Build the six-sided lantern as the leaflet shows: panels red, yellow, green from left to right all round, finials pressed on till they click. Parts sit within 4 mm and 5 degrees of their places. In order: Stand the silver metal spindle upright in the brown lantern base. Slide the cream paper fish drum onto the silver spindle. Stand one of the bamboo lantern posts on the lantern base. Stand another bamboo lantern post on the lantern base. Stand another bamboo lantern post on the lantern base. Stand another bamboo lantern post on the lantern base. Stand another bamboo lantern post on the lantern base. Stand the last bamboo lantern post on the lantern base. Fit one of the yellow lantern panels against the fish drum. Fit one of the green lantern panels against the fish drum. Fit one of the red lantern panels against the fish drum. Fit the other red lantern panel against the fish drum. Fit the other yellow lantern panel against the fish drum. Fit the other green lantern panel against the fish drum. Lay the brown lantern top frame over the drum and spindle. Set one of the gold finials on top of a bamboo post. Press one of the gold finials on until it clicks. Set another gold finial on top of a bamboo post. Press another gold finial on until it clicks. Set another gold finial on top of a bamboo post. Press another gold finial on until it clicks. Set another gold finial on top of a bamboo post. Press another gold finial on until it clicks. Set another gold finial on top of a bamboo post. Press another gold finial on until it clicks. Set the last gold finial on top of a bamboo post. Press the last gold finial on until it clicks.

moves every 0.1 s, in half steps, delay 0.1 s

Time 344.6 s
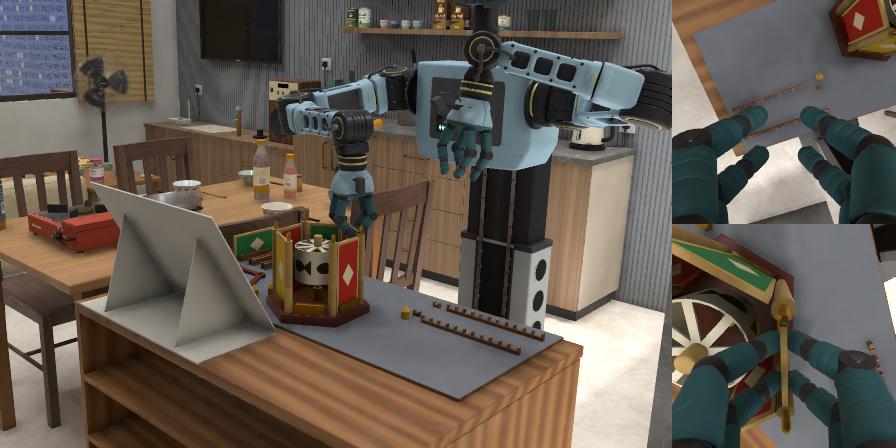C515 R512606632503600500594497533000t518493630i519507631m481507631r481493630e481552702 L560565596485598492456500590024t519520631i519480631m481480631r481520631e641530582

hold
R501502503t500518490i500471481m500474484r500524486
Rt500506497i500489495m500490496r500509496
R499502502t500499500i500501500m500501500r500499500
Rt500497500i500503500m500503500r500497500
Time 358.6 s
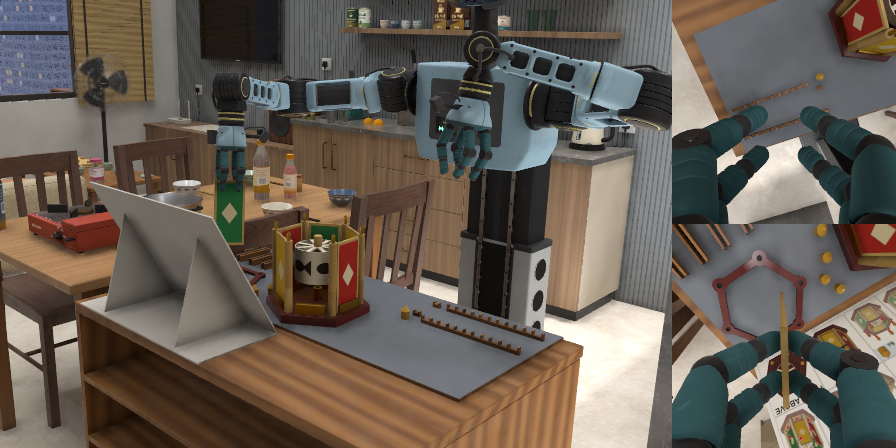C515 R442588666498598482526484405000t518493630i519507630m481508630r481494630e475547745 L560565596485598492456500590024t519520631i519480631m481480631r481520631e640530582

R503460378480538487500
R516462380476534481500
R529464389474528476500
R541466397472524472500
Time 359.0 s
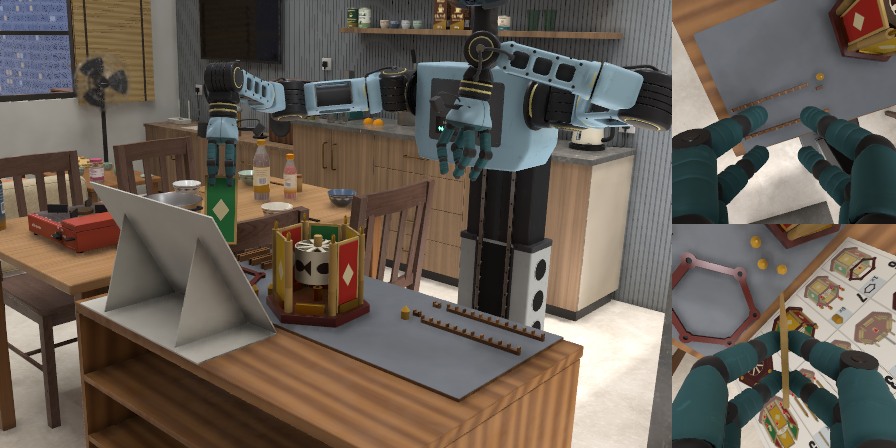C515 R442581645500596472502472404000t518493630i519507630m481508630r481494630e474547727 L560565596485598492456500590024t519520631i519480631m481480631r481520631e640530582

R548468405472518470500
R551468412472516468500
R551464416472514466500
R549462417471514465500
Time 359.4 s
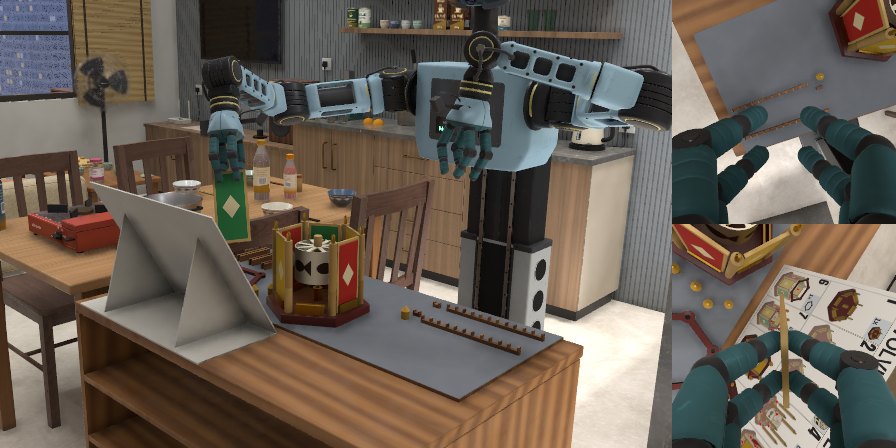C515 R449576627512590458485459410000t518493630i519507630m481508630r481494630e475548717 L560565596485598492456500590024t519520631i519480631m481480631r481520631e640530582

R552462414472514466500e515504454
R558470408478514469500e518498446
R568494411489510477500
R577526423505506489500
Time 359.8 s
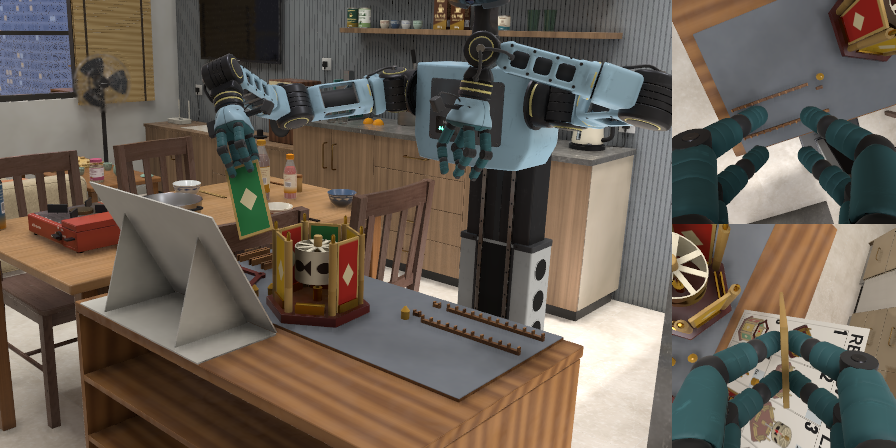C515 R458569612525579444469451418000t518493630i519507630m481508630r481494630e477548709 L560565596485599492456500590024t519520631i519480631m481480631r481520631e641530582

R579556441521500504500
R574572459530496515500
R565576474537494521500
R559574485537492523500
